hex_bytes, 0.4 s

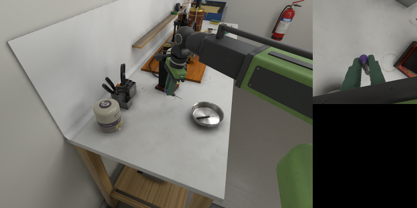R 61 471 605, -16 98 9, -32 -14 94, 17. Camera 595, 1 68 74, 100 -1 0

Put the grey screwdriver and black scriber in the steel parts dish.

51B51E7478EB4A86DAFFF
